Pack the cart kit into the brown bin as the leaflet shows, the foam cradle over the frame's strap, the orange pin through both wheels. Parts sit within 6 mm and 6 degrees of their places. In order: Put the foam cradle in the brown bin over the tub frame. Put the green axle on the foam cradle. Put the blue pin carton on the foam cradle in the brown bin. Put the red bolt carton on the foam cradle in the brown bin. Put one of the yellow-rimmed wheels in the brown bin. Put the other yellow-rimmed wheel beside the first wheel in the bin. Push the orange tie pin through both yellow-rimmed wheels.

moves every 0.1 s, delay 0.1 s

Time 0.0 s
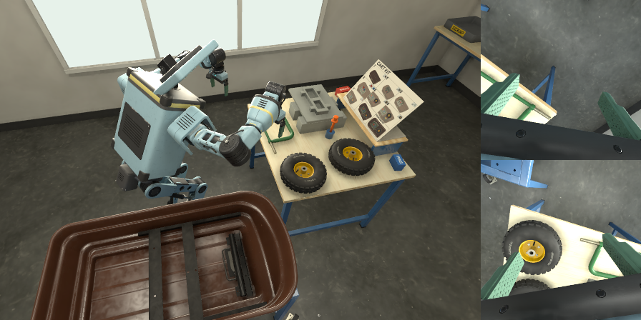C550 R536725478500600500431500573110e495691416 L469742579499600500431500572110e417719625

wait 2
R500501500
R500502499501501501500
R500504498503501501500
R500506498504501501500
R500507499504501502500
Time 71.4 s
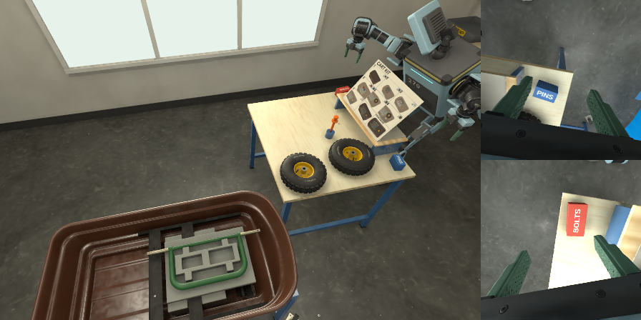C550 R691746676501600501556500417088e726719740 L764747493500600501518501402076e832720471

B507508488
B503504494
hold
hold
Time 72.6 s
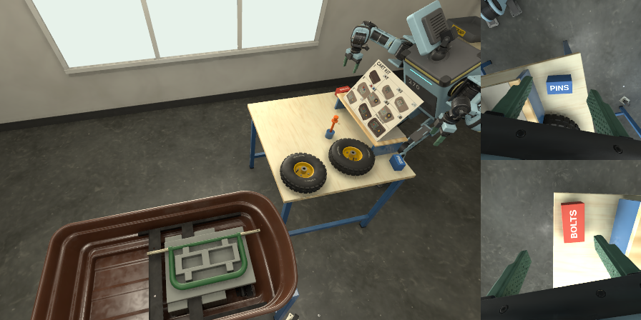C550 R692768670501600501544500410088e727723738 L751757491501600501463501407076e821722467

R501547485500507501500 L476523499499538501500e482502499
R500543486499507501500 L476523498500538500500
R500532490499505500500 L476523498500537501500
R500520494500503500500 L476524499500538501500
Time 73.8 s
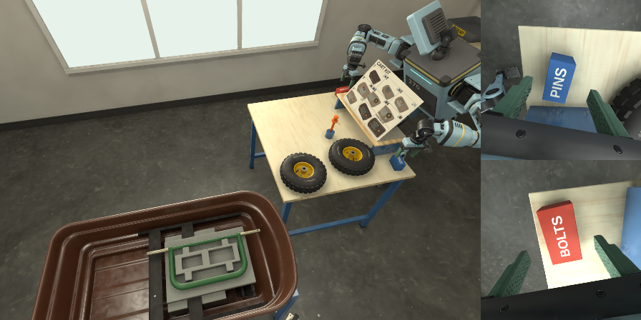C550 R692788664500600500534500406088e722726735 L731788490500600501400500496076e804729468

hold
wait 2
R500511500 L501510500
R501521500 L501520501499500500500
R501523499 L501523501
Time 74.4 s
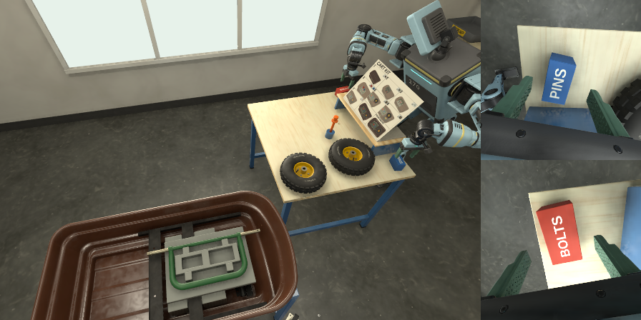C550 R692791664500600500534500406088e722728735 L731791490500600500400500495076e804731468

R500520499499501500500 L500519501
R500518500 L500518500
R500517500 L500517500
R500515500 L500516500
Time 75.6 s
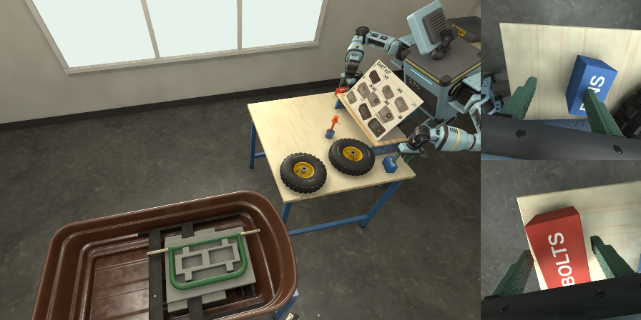C550 R693804664500600500533500406065e721731734 L728799490493600499400493496051e805733468

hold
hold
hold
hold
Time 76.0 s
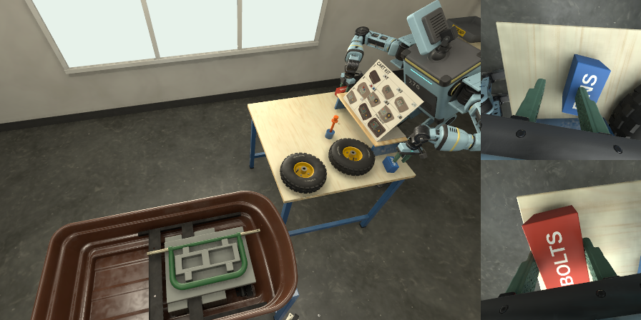C550 R693804664500600500534500406056e721731734 L728799490493600499400493495042e805733468

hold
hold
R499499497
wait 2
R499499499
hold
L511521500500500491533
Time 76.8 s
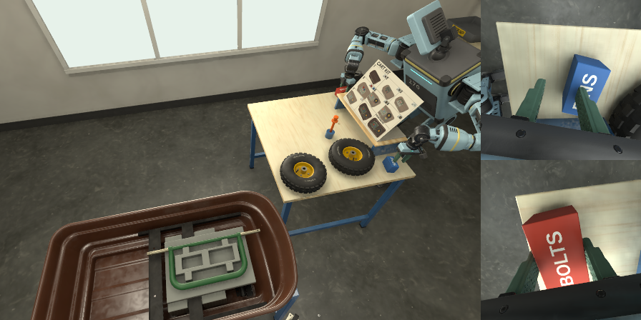C550 R693804663500600500534500406056e720731733 L728799490493600499400493495042e805733468

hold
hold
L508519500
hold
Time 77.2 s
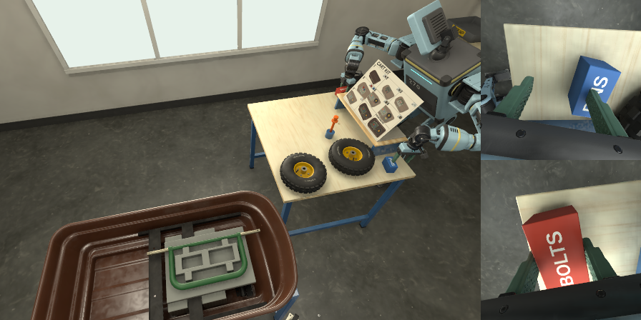C550 R693804663500600500534500406056e720731733 L731799490494600499400494495075e806733468

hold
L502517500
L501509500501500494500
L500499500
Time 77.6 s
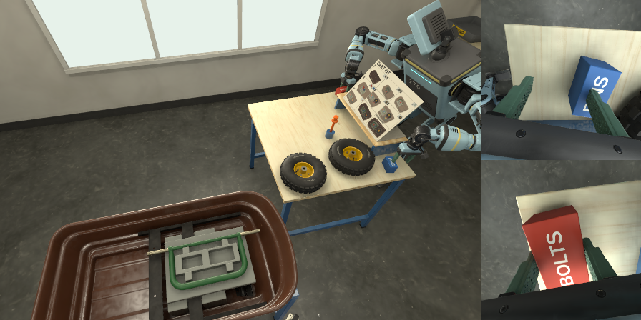C550 R693804663500600500534500406056e720731733 L731799490496600499400496495075e805733468

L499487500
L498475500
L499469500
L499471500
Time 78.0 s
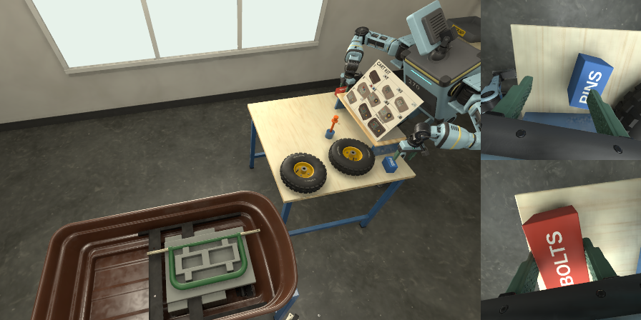C550 R692804663500600500534500406056e720731733 L730790490499600500400499495075e804731468

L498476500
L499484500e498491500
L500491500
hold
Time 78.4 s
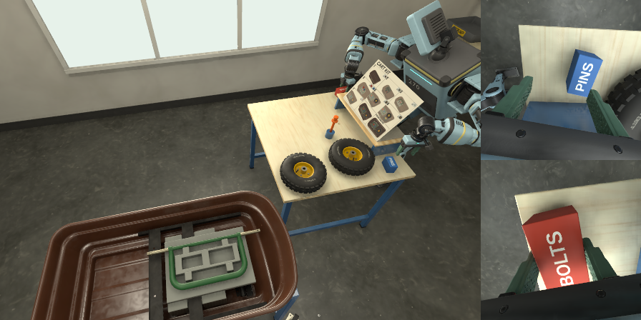C550 R692804663500600500534500406056e720731733 L729782490500600500400500495075e803728468

hold
hold
L492508499
L484515499
L478519499500501500500
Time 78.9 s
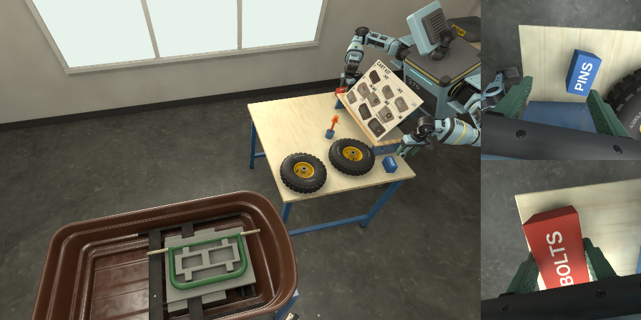C550 R693804663500600500534500406056e720731733 L727784490500600500400500495075e800729469

L477520498
L481517498
L488512499
L494506500
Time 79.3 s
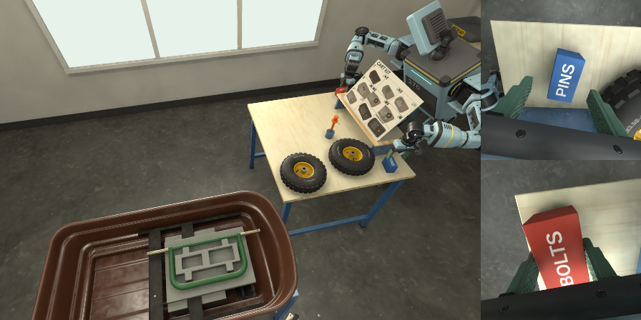C550 R692804663500600500534500406056e720731733 L719791489500600500400500496075e793731471

hold
hold
hold
L502508499500501500500
L502516499
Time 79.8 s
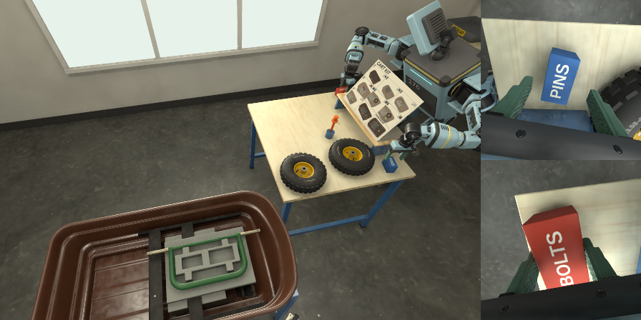C550 R692804663500600500534500406056e720731733 L718793489500600500400500496075e792732471

L502519500
L500517500
L500516500
L500514500
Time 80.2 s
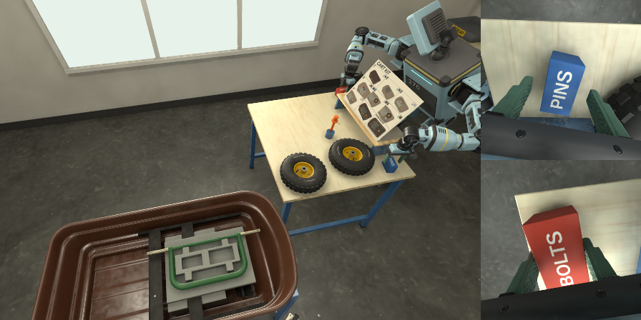C550 R692804663500600500534500406056e720731733 L718801489500600500400500497075e792735472

L500508500
hold
hold
L500500500500501500465
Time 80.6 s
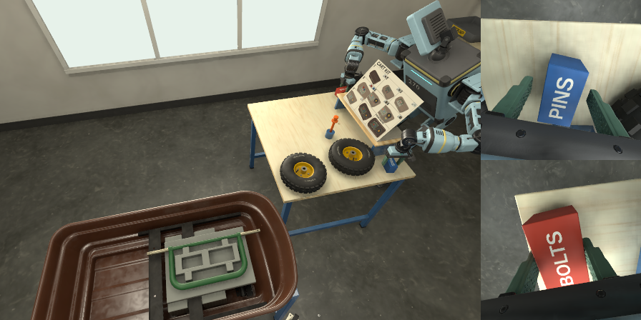C550 R692804663500600500534500406056e720731733 L718804489500600500400500497075e792736472

hold
hold
hold
hold
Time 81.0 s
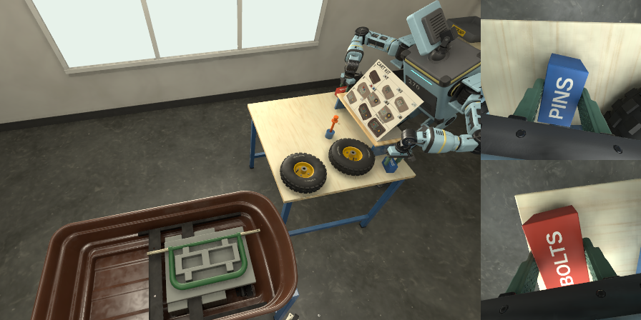C550 R692804663500600500534500406056e720731733 L718804489500600500400500498043e792736472

hold
R500486500500500500505e501494501 L500486500500500500495
R500472500e503490503 L501471500
R501459500e504487504 L501456500
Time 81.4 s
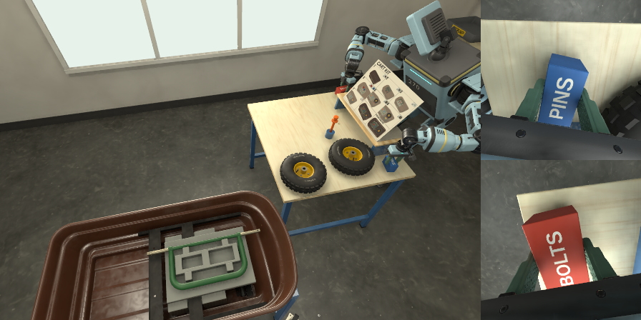C550 R692798663500600500534500406056e721729734 L718798489500600500400500498043e793734471

R501451500 L501448500
R500446501 L500444500e500478499
R500447502500499500500 L501445500e499477500
R500450505500497500500 L501445500e498479501
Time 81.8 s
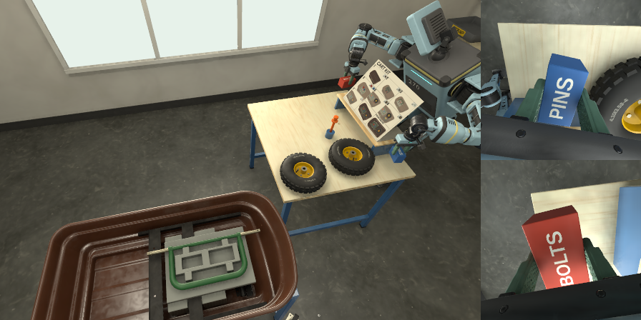C550 R692776664500600500534500406056e723724735 L718775489500600500400500498043e793725471

R500454508500493500500 L503445500e499480501
R500466508500481500500 L512449501500499500500
R500478507500469500500 L523454501500497500500
R500483507500464500500 L537468501500494500500
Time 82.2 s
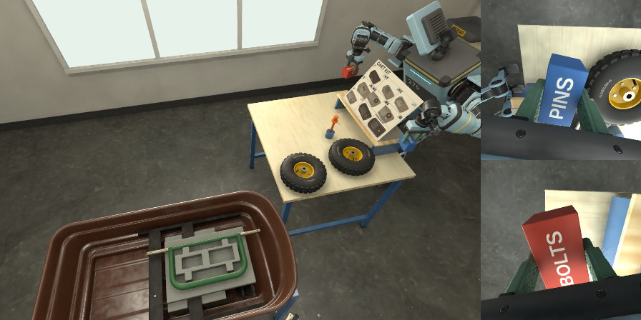C550 R692761667500600500558500419056e724721736 L723752489500600500400500496043e795718471

R500484507500463500500 L548481501501491500500
R500484507500463500500 L554492501501490499500
R500484508500463501500 L555497502500491499500
R500484509500463501500 L553500502500491499500
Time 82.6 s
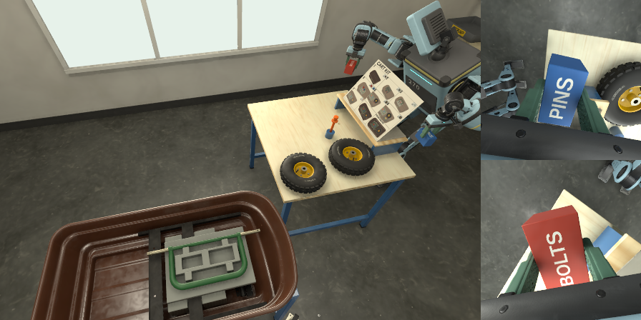C550 R692754670500600500593500462056e726721737 L745747490499600500402499483043e814719468

R500485510500463500500 L549500502501492499500
R500486510500465500500e506496503 L537500501501494500500
R500487509500469500500 L523500501500496500500
R499490507500477501500 L511501501500498499500
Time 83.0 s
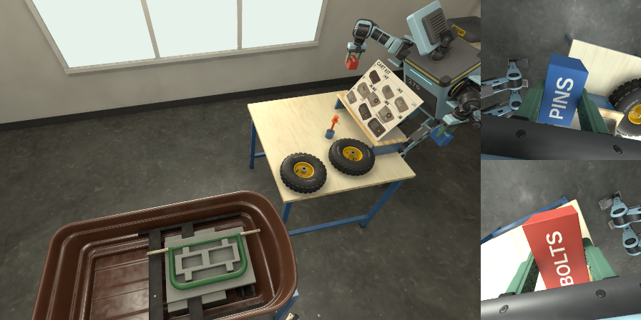C550 R692748674500600500599500513056e728719739 L762746491499600500404499473043e829721468

R499494504500485500500
R500497502500492500500
hold
R500499500
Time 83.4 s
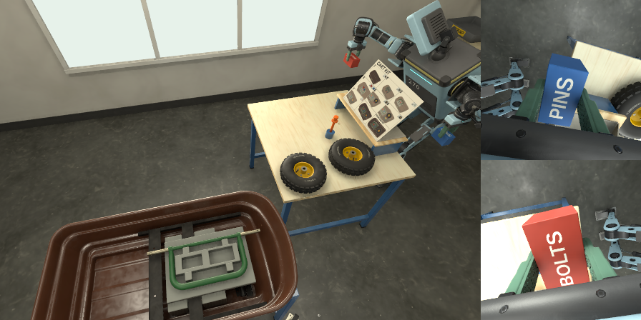C550 R692746676500600500596500528056e728719739 L762747491500600500404500473043e830721468

hold
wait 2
R501500501
hold
hold
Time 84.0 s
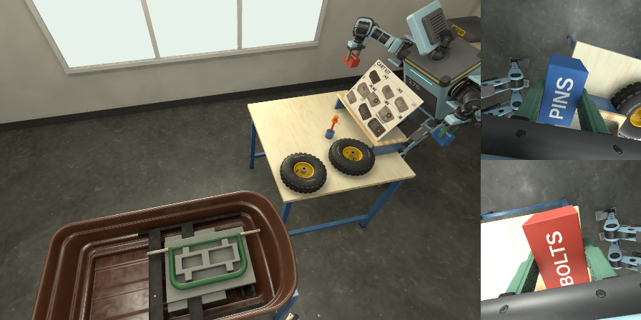C550 R692746676500600500596500527056e728719739 L762747491500600500404500473043e830721468

hold
B500499501
B499498502
B498496504
B496494506
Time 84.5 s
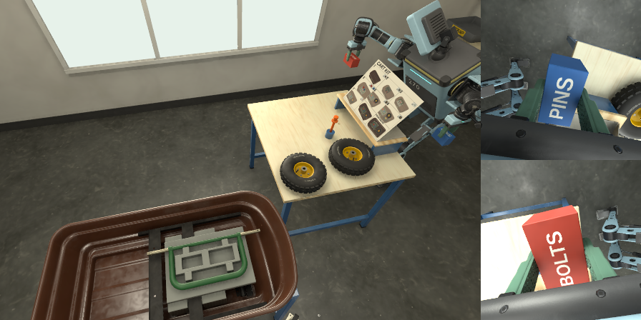C550 R692746676500600500596500528056e728719739 L763747491500600500404500472043e831721469

B495492508
B494489511
B494487513
R500500501 B493486515
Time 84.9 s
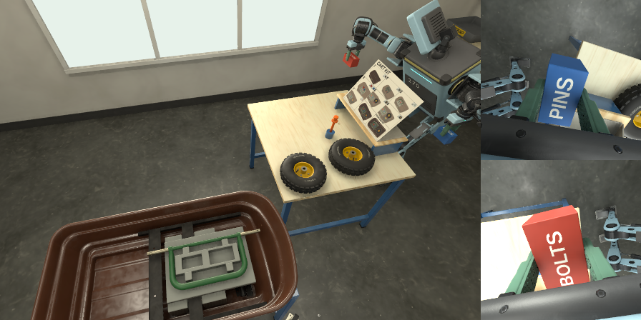C550 R691746677500600500595500531056e724719742 L768747495500600500405500469043e836721475

B492484516
B490481519
B489479521
B489478522
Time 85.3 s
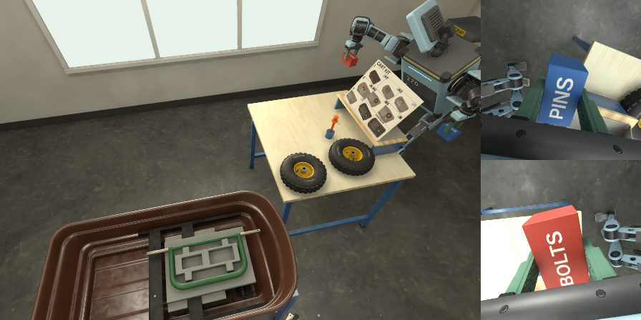C550 R689747679500600500593500536056e719719745 L776747502500600500407500464043e845721485

B488477524
B487475526
B487473528
B486471529
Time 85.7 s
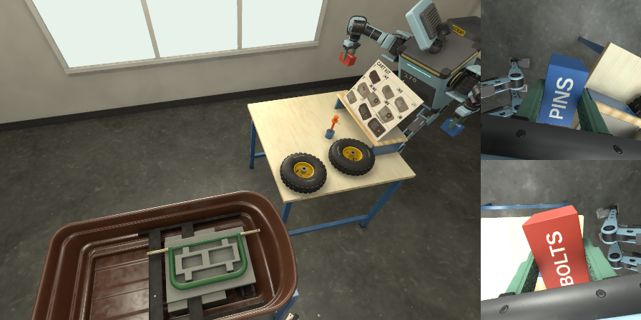C550 R685746681500600500590500543056e710719750 L786747511500600500410500457043e856721500

B485469531
B484468532
B483467533
B483465535
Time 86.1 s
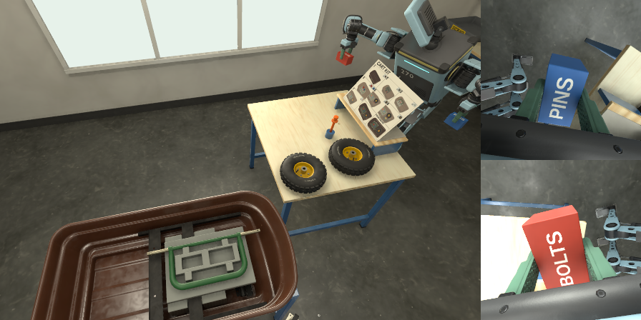C550 R681747684500600500586500551056e702719753 L796747522500600500414500449043e866721515

B482464536
B482463537
B482463537
B481462539
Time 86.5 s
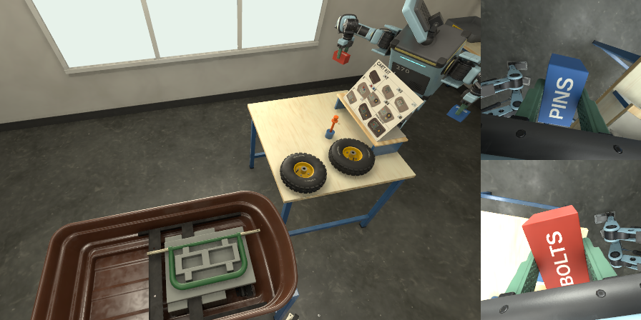C550 R676746687500600500579500561056e686719759 L809747541500600500421500439043e880721545

B481461540
B481460540
B480459540
B480459541
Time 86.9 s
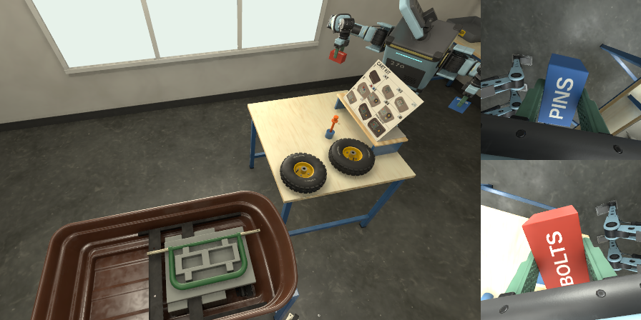C550 R670747688500600500572500569056e674719761 L819747558500600500428500431043e888721566

B480459542
B480459542
B480459541
B480459541
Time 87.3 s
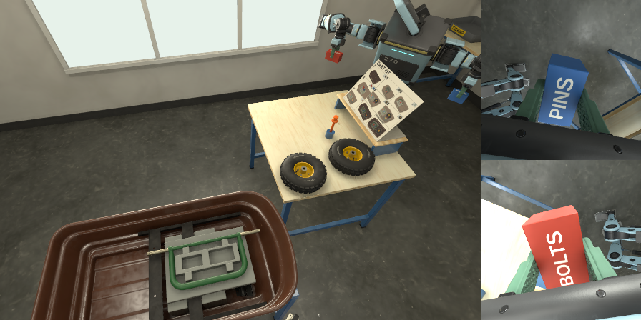C550 R663747690500600500562500579056e655719762 L828747582500600500438500421043e896721603

B480459541
B480459541
B480459541
B481460540
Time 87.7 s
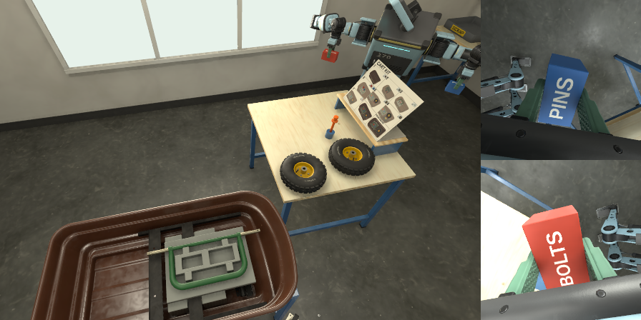C550 R656747690500600500551500586056e639719761 L834747604500600500449500414043e899721634

B481461540
B481462539
B481462538
B482462537
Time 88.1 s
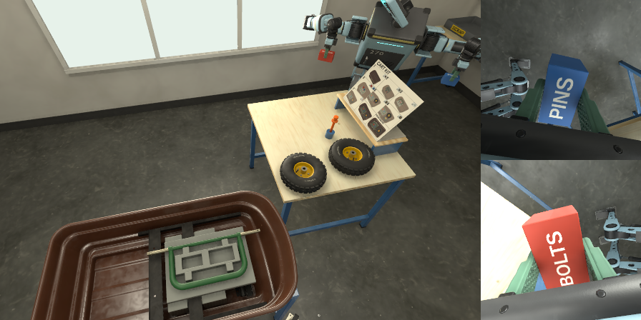C550 R650746690500600500541500591056e625719758 L837747625500600500459500409043e898721663

B482464536
B483466535
B483467534
B484468533
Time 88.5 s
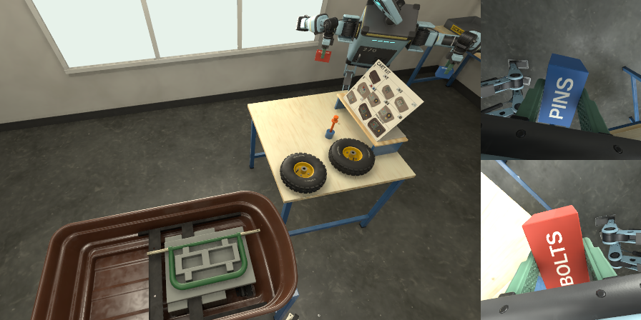C550 R645747689500600500531500595056e612719754 L837747645500600500469500405043e894721688

B485469531
B485470530
B486472528
B487474527
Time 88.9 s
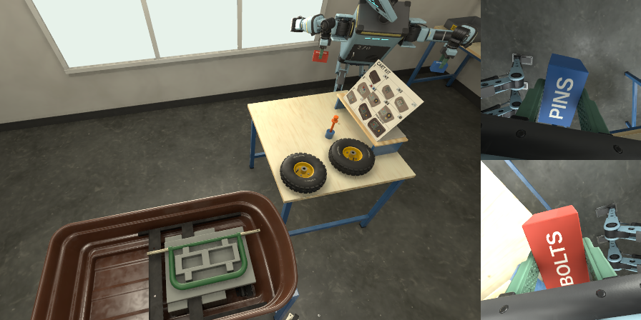C550 R640747688500600500522500598056e602719750 L836747661500600500478500402043e888721710

B488476525
B488477523
B489479521
B490481519
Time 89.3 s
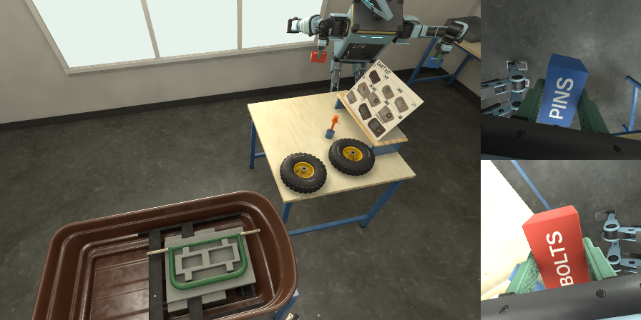C550 R636747686500600500515500599056e594719745 L834747674500600500485500401043e882721726

B492483517
B493485515
B493487513
B494489511
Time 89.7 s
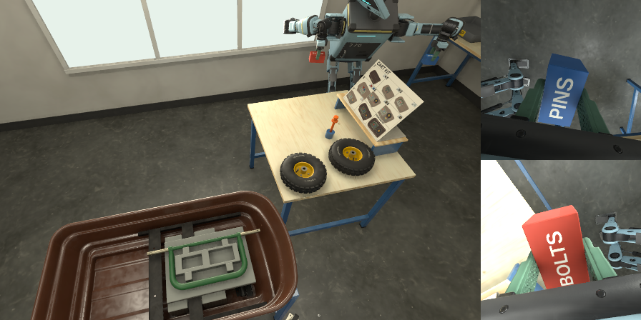C550 R634747685500600500510500599056e589719742 L832747682500600500490500401043e878721737

B495491509
B496493507
B498495505
B499498503
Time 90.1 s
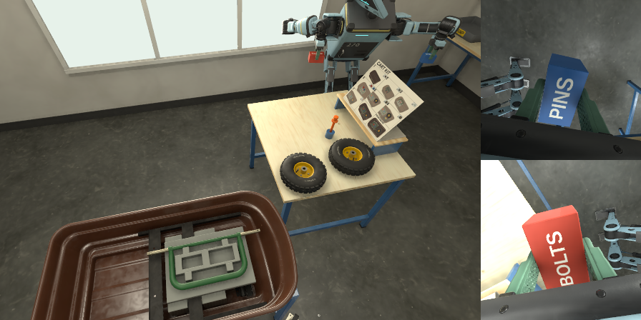C550 R633747685500600500508500600056e586719741 L830747686500600500492500400043e875721742

hold
hold
hold
hold
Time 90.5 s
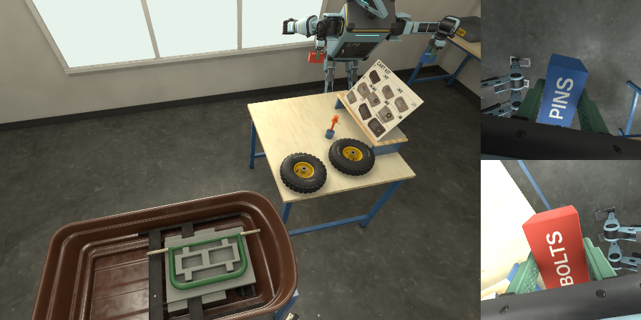C550 R633747685500600500508500600056e586719741 L831747686500600500492500400043e875721742

hold
hold
B500499500
B500497500
B500496501
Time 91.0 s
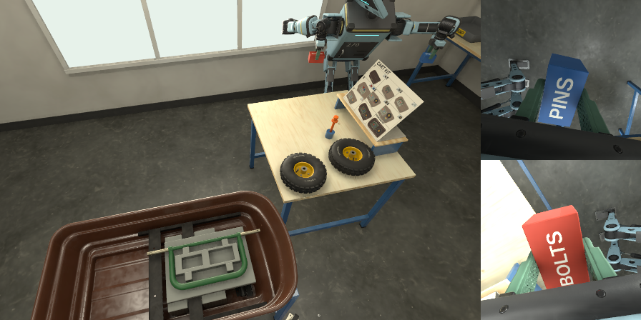C550 R633746685500600500508500600056e586719741 L830747686500600500492500400043e875721742

B501495501
B501493501
B500492501
B500491501
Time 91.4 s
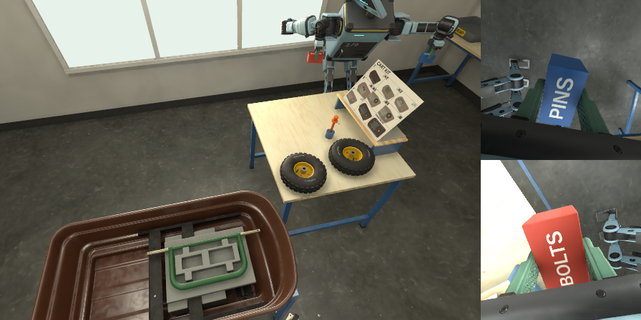C550 R630747684500600500507500600056e583719740 L828747686500600500492500400043e872721742

B501490501
B501489502
B501488502
B501487502
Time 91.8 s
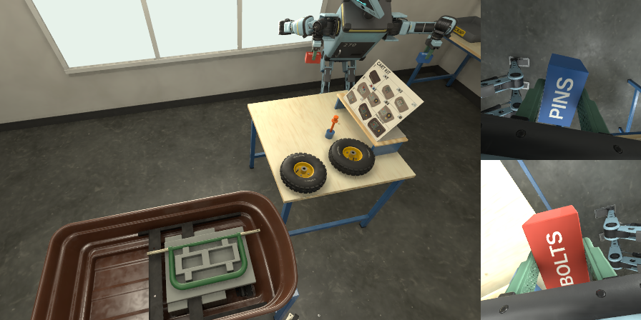C550 R626747683500600500507500600056e579719739 L824747686500600500493500400043e868721743

B501486502
B501485502
B501483502
B501482502
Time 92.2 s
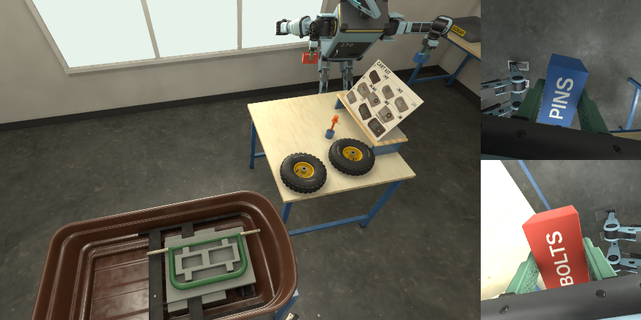C550 R620746682500600500506500600056e572719737 L818747687500600500493500400043e861721743

B501481503
B501480503
B502479503
B502478503
